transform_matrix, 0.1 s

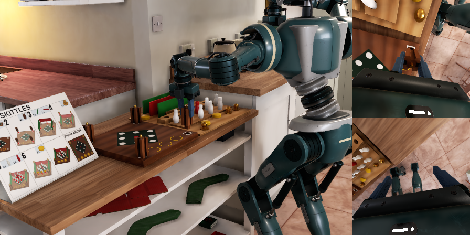R 389 -150 1048, 0 0 -100, 0 -100 0, 110. L 187 449 840, 6 -12 -99, -90 -44 0, 32. Base. Camera -1144 1167 1295, 85 -43 -30, -46 -89 -4
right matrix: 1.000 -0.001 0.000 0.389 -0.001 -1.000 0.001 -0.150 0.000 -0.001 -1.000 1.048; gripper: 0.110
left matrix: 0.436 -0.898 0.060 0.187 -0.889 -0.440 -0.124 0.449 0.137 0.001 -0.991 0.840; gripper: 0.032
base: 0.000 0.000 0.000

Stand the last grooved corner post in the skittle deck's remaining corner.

right matrix: 1.000 -0.001 0.000 0.389 -0.001 -1.000 0.000 -0.150 0.000 0.000 -1.000 1.048
left matrix: 0.436 -0.898 0.061 0.188 -0.889 -0.440 -0.124 0.449 0.138 0.000 -0.990 0.824; gripper: 0.021
